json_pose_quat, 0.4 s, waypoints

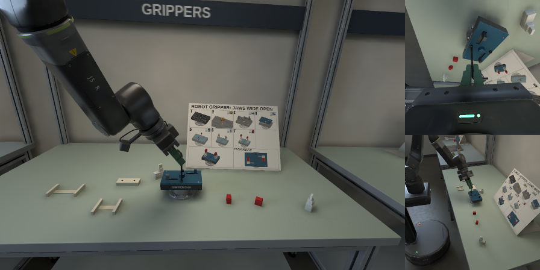R 510 -210 141, 28 -49 -82, 86 50 0, 5. Base. Camera -1 -278 396, 95 0 -32, 1 -100 4
{"arm": {"position": [0.510, -0.210, 0.141], "rotation": [0.256, 0.475, 0.829, -0.149], "gripper": 0.005}, "base": [0.000, 0.000, 0.000]}

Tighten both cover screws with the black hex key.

{"arm": {"position": [0.509, -0.210, 0.137], "rotation": [0.256, 0.475, 0.828, -0.149], "gripper": 0.000}}
